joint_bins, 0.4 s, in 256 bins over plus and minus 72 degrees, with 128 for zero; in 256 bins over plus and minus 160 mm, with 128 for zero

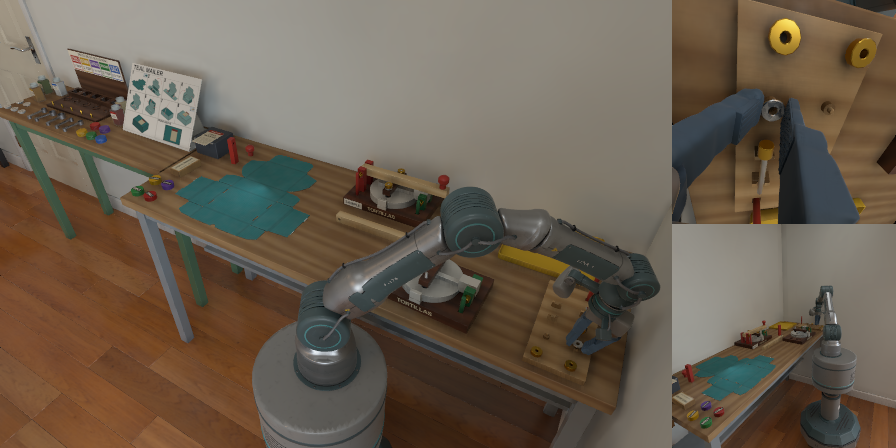R joints 55 40 77 7 73 -58, 404 -475 43, 0 21 -98, -1 98 21, 22. Torso joints 62. Base. Camera -508 -497 987, 60 50 -62, 63 -78 -2

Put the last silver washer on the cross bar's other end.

125 115 142 129 126 133 54 128 128 128 128
